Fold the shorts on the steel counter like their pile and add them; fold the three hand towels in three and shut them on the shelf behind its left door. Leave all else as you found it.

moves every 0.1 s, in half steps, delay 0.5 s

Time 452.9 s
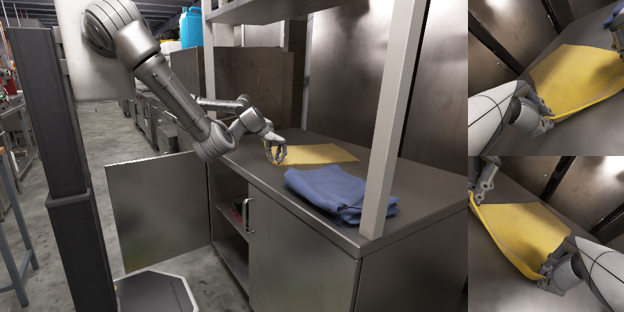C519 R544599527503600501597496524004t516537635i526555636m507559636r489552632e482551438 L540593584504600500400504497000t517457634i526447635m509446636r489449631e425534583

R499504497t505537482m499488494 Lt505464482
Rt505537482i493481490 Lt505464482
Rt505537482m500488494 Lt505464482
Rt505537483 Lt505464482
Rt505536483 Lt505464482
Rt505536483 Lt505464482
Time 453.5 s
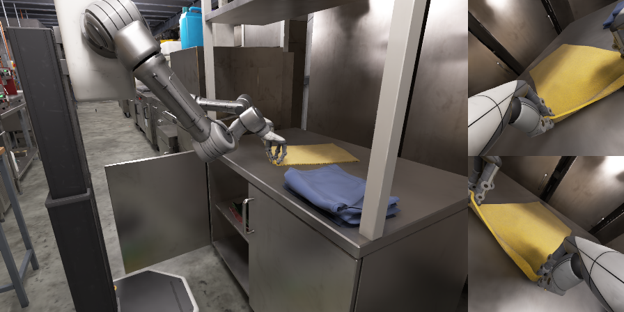C519 R544599527503600501597497524000t517539635i526553635m506559636r489551632e482551438 L540593584504600500400504497000t517457634i526447635m509446636r489449631e425534583

Rt505536483 Lt505464482
Rt505536483 Lt505464482
Rt505536483 Lt505464482
Rt505536483 Lt505464482
Rt505536483 Lt505464482
Rt505536483 Lt505464482
Rt505536482 Lt505464482
R499502497t505536482 Lt505464482
Rt505536483 Lt505464482
Rt505536483 Lt505464482
Rt505536482 Lt505464482
Rt505536482 Lt505464482
R497498496t505536482 L496496498t505464482
R495478493t505536483 L488488496t505464482
R492458489t505536482 L479482494t505464482
R491450487500498500500t505536483 L471478492500498500500t505464482
R488456485500496500500t505536483 L464476486499496502500t505464482
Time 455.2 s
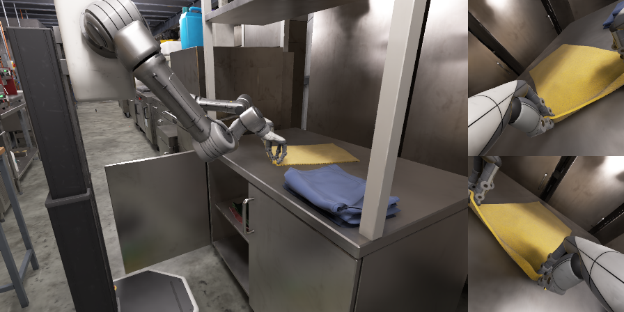C519 R544599527503600501597497524000t517541634i526554636m507559636r489551632e482551438 L540593584504600500400504497000t517457634i526447635m509446636r489449631e425534583

R486464484499492502500t505536483 L461474480499492502500t505464482
R485470481499488502500t505536483 L459474479499488502500t505464482
R485472481499488502500t505536483 L457472478499488502500t505464482
R484472483499488502500t504536482 L455472477501488503500t505464482
R484472483499488502500t504536482e514492476 L455474477501488503500t505464482
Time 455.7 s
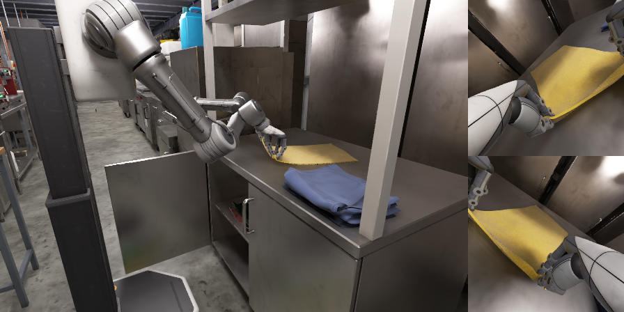C519 R542591525503600501597497525000t517541634i526554636m507559636r489551632e482551436 L535589583504600500400504496000t517457634i526447635m509446636r489449631e421536585

R483474480499488502500t504535482 L455476477499488502500t505464482
R480480477499488502500t504535482 L455480473499488502500t505464482
R474486476501490503500t504535483 L455486470501490503500t505464482
R473488473499490502500t504536483 L456486467501492503500t505464482
R475486474499490502500t504536483 L456488467499490502500t505464482
